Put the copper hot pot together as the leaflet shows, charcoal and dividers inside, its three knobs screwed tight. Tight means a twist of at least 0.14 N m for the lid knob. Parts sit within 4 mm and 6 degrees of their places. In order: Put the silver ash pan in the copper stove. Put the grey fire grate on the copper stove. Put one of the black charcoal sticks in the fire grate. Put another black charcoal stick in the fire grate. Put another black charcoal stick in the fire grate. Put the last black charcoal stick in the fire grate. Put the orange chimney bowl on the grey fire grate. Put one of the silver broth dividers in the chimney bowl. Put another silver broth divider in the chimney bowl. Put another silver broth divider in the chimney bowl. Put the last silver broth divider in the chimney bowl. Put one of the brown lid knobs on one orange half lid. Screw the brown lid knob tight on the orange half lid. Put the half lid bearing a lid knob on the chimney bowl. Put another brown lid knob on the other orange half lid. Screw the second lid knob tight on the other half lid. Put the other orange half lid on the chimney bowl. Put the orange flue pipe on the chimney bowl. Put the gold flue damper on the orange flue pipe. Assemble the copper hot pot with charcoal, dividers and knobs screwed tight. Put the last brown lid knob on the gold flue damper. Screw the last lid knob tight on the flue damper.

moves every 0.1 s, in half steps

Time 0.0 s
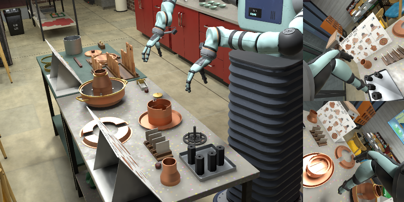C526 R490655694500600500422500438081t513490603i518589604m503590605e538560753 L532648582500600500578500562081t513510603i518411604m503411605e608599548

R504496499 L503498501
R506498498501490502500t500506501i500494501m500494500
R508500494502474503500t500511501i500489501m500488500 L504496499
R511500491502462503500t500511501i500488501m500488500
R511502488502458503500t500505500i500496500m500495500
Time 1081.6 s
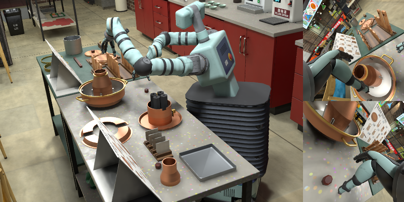C526 R469714770500600500405500533081t513489603i518589604m504590605e511672835 L430658735501600501564500423081t513511603i518411604m503410606e479655667

hold
B505494500
B515483501
B521476502
B521477501
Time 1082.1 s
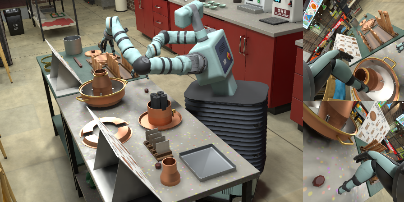C526 R466714778500600500405500532081t513489603i518589604m504590605e509672843 L427658742500600501565500424081t513511603i518411604m503410606e476655675

B514485500
hold
hold
hold
hold
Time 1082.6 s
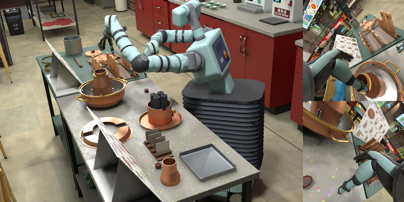C526 R465713781500600500405500532081t513489603i518589604m504590605e507672847 L426658746500600501565501424081t513511603i518411604m503410606e475655679

hold
hold
hold
hold
hold
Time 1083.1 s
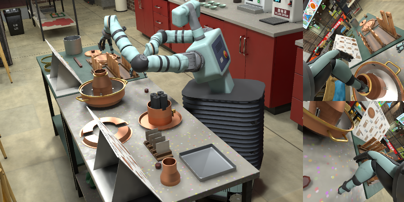C526 R464714783500600500405500532081t513489603i518589604m504590605e507672847 L426658747501600501565500424081t513511603i518411604m503410606e475655679

hold
hold
hold
hold
hold
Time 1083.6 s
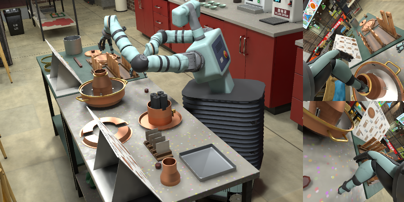C526 R464714783500600500405500532081t513489603i518589604m504590605e507672847 L426658747501600501565500424081t513511603i518411604m503410606e475655679

hold
hold
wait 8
B494506500
B485516500
B478523500
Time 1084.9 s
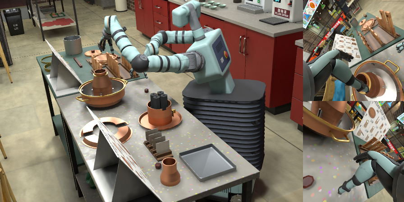C526 R466715780500600499405501532081t513489603i518589604m504590605e508672843 L427659745501600500564499424081t513511603i518411604m503410606e476655675

B476524500
B482518500
hold
hold
hold
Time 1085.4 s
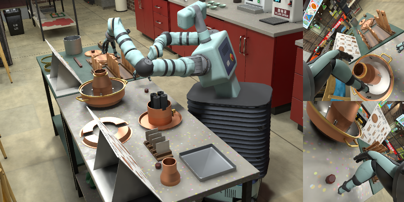C526 R470714769500600500405500532081t513489603i518589604m504590605e512673834 L431659734501600500565500424081t513511603i518411604m503410606e480656666

hold
hold
hold
hold
hold
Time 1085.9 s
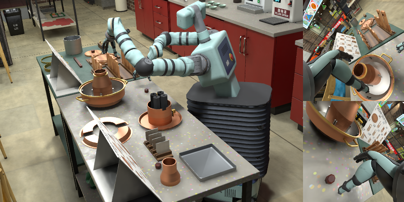C526 R470714768500600500405500532081t513489603i518589604m504590605e512672834 L431658733500600501565500424081t513511603i518411604m503410606e480655666

hold
hold
hold
hold
hold
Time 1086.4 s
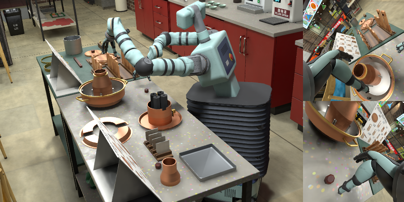C526 R470714769500600500405500532081t513489603i518589604m504590605e512672834 L431658733500600501565500424081t513511603i518411604m503410606e480655666

B501499500
B509492500
B520482501
B526476502
B525477501
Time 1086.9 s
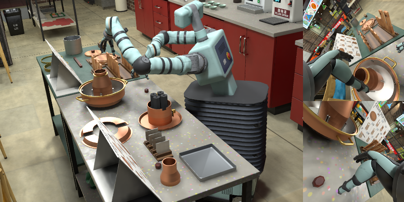C526 R466714778500600500405500532081t513489603i518589604m504590605e508673843 L427659742501600501565500424081t513511603i518411604m503410606e476656675

B518484500
hold
hold
L508494487
hold
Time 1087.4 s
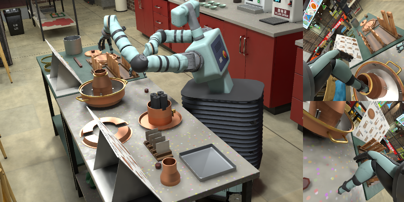C526 R464713782500600500405500532081t513489603i518589604m504590605e505672848 L425658746500600501565501424081t513511603i518411604m503410606e474655679

hold
hold
hold
hold
hold
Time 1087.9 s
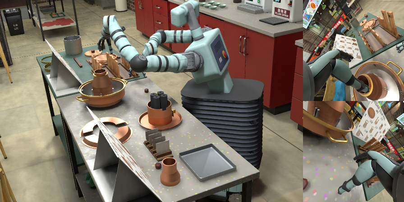C526 R463714783500600500405500532081t513489603i518589604m504590605e505672848 L424658747501600501565500424081t513511603i518411604m503410606e474655680

hold
hold
hold
hold
hold
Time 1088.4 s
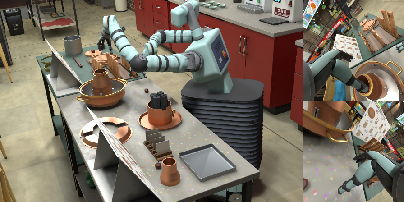C526 R463714783500600500405500532081t513489603i518589604m504590605e505672848 L424658748501600501565500424081t513511603i518411604m503410606e474655680

hold
hold
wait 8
B496504500
B486514499
B476523499
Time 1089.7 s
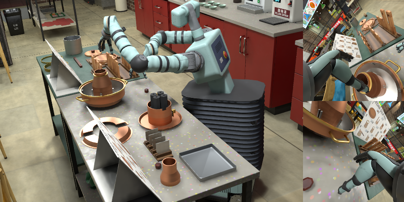C526 R465715779500600499405501532081t513489603i518589604m504590605e507672844 L426659744501600500565499424081t513511603i518411604m503410606e475655676

B472526499
B476522499
B486513499
hold
hold
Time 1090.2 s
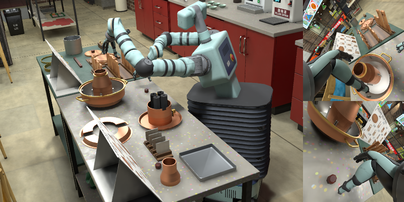C526 R470714767500600500405500532081t513489603i518589604m504590605e513673833 L432658732500600501564500424081t513511603i518411604m503410606e480656665

hold
hold
hold
hold
hold
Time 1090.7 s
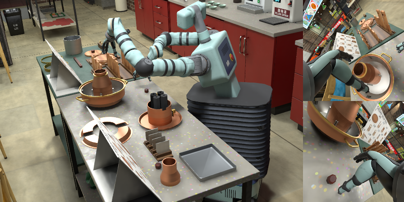C526 R470714767500600500405500532081t513489603i518589604m504590605e512672832 L431658732500600501564500424081t513511603i518411604m503410606e480655664

hold
hold
hold
L504496499
hold
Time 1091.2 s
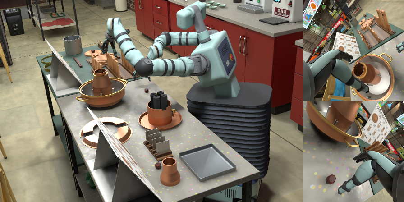C526 R470714768500600500405500532081t513489603i518589604m504590605e512672833 L431658732500600501564500424081t513511603i518411604m503410606e480655665

B501499500
B507493500
B517484500
B525476501
B527475501
